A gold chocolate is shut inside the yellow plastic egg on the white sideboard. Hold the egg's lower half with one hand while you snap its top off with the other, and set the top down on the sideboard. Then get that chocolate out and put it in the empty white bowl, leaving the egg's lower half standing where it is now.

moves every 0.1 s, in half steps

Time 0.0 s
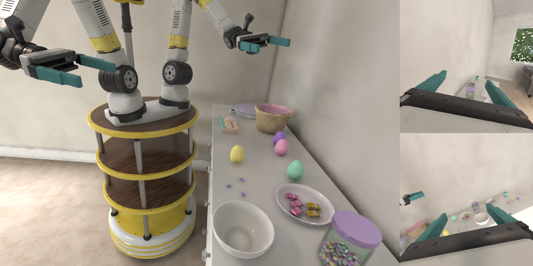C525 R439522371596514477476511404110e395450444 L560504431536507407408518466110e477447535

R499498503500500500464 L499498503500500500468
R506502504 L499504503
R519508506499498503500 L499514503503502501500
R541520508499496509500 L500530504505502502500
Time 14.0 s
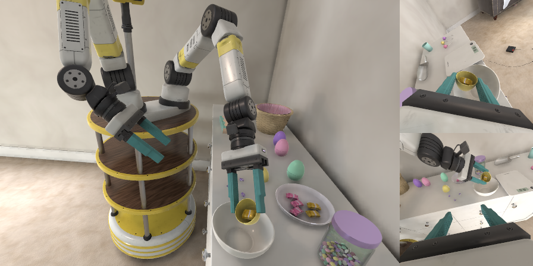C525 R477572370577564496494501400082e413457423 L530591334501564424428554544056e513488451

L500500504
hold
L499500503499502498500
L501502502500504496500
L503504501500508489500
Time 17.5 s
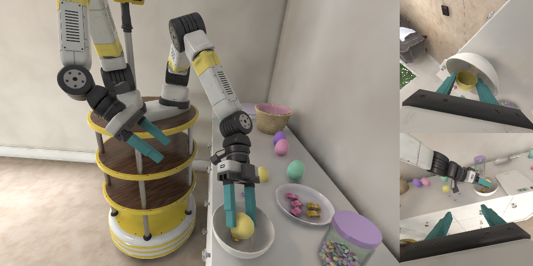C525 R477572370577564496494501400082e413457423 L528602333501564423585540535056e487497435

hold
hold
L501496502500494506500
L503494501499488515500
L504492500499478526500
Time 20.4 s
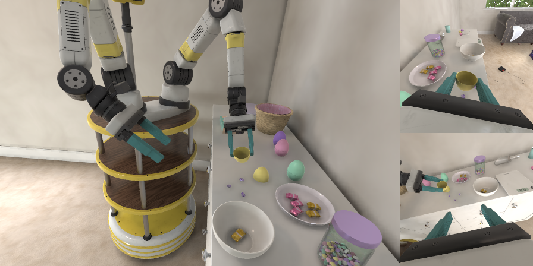C525 R477572370577564496494501400082e413457423 L538590399500553415402519512056e521470479

L514500625492484524500
L511506618491486523500
L510520605489488521500
L509552574480492516500
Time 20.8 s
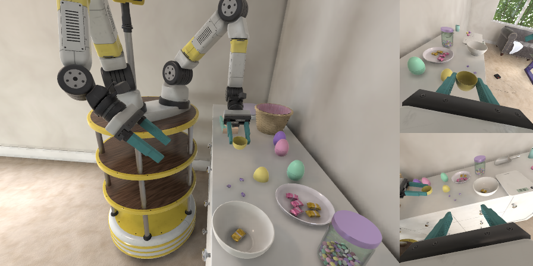C525 R477572370577564496494500400082e413457423 L541593423501546411400503500056e530472490

L505578541475496507500
L502582516475498503500
L500568504481500501500
L498546501489500500500
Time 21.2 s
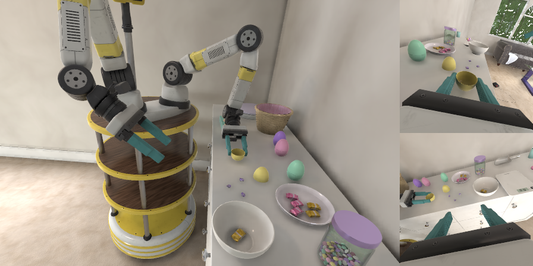C525 R477572370576564496494500400082e413457423 L542609426501532405400500499056e551498487

L498528501
L499512503499500498500
hold
hold
L498500501
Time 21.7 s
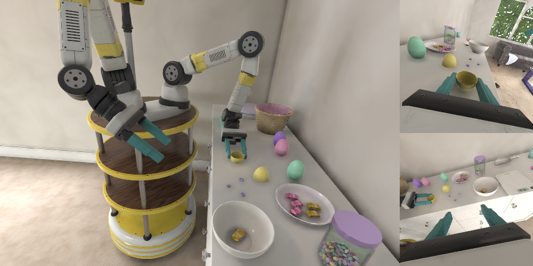C525 R477572370576564496494500400082e413457423 L542612426501531405400500499056e553504487

hold
hold
L498500501500500500526
hold
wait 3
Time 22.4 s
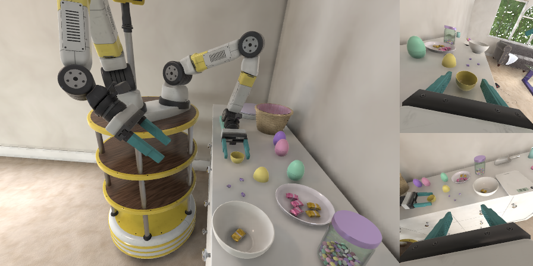C525 R477572370576564496494500400082e413457423 L542612426501531405400500499082e554504486

hold
L500492504503500501500
L502482510506500500500
L502466521513500499500
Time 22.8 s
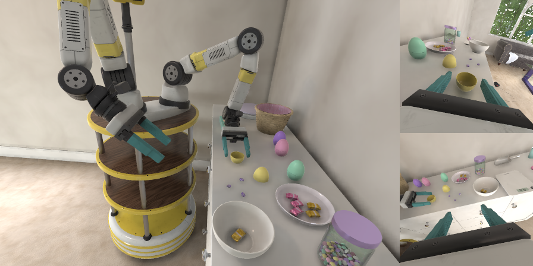C525 R477572370576564496494500400082e413457423 L542609428501534406400500499082e552501487

L503446531520500501500
L503430535523502500500
L498420535525502499500
L498418533524502501500
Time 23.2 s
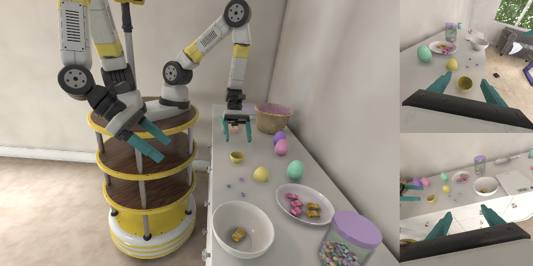C525 R477572370576564496494500400082e413457423 L543594435501550413400500500082e536476495

L497418531522502500500
L497432527517502500500
L496452519513502499500
L498474511506502500500
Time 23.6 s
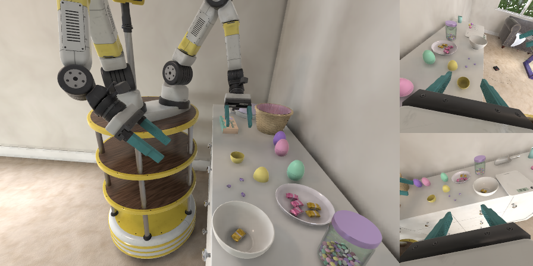C525 R477572370576564496494500400082e413457423 L542581440500560420400501501082e516458507

L498490505503502501500
hold
hold
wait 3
L497500499
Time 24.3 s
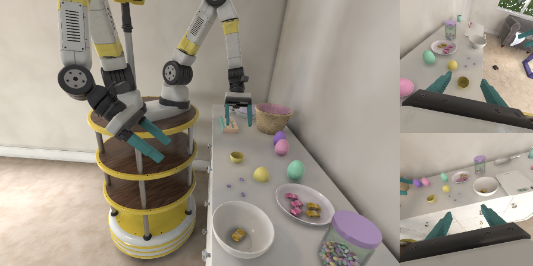C525 R477572370576564496494500400082e413457423 L542581440499560420400500502082e515457508

hold
hold
hold
hold
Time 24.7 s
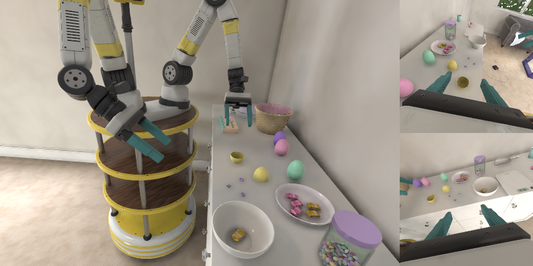C525 R477572370576564496494500400082e413457423 L542581440499560420400500502082e515457508

hold
hold
hold
hold
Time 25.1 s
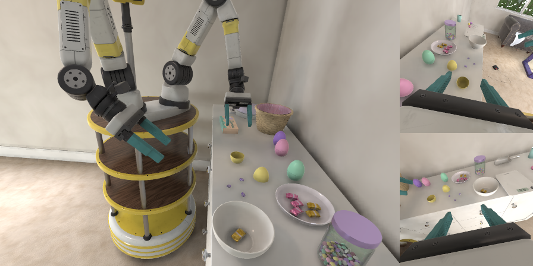C525 R477572370576564496494500400082e413457423 L542581440499560420400500502082e515457508

done
